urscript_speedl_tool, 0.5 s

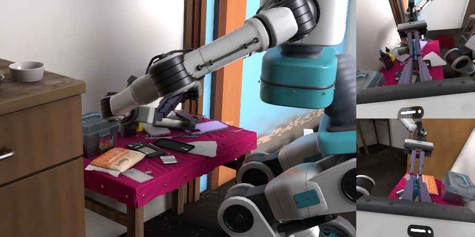R -38 569 1728, -41 31 -86, -90 1 44, 13. L -56 569 1691, 41 35 84, 90 0 -43, 18. Base. Camera 706, 1 32 95, 100 -2 0

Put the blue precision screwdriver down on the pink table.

speedl(in_tool([0.000, 0.000, 0.000, 0.00, 0.00, 0.00]), a=5) # right
rq_move(255) # right
speedl(in_tool([-0.002, 0.001, 0.005, -0.01, 0.00, 0.00]), a=5) # left
rq_move(255) # left
set_base([0.000, 0.000, 0.000])
